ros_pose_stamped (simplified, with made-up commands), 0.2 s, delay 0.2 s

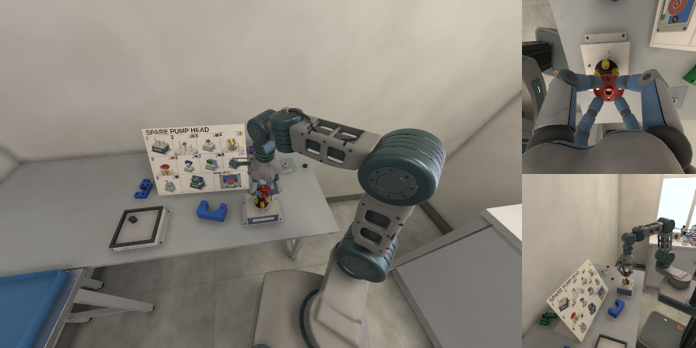R 394 245 1025, 1 0 -100, 88 -48 1, 37, tips 0 -29 156, 28 0 156, 0 28 156, -28 0 157. Base. Head 12 49. Camera 16 179 1540, 65 13 -75, 20 -98 0
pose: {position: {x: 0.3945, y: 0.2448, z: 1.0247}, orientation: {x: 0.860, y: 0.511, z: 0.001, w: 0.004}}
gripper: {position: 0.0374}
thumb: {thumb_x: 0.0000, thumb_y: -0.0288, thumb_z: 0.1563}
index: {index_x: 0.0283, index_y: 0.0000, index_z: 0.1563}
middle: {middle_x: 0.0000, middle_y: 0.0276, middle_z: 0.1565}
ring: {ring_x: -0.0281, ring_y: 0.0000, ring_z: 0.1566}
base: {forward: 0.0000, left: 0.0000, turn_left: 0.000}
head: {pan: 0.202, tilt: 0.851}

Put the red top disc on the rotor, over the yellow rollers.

pose: {position: {x: 0.3873, y: 0.2550, z: 1.0051}, orientation: {x: 0.845, y: 0.535, z: 0.000, w: 0.000}}
gripper: {position: 0.0225}
thumb: {thumb_x: 0.0000, thumb_y: -0.0168, thumb_z: 0.1513}
index: {index_x: 0.0093, index_y: 0.0000, index_z: 0.1473}
middle: {middle_x: 0.0000, middle_y: 0.0077, middle_z: 0.1474}
ring: {ring_x: -0.0081, ring_y: 0.0000, ring_z: 0.1476}
